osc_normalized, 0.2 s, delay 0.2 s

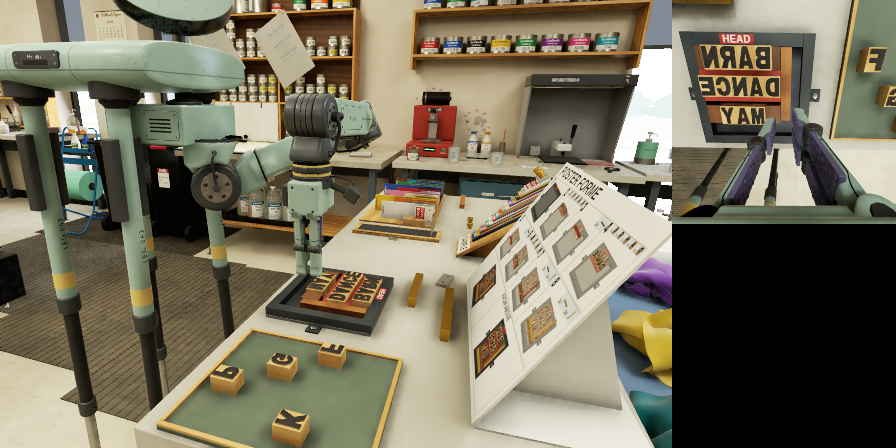R 543 -196 92, 0 0 -100, 1 -100 0, 21. Base. Camera 787 -821 365, -29 91 -29, 95 31 2

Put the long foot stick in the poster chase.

[0.000, 0.000, 0.000, 0.000, 0.000, 0.000, 0.66, 0.016, 0.131, 0.003]
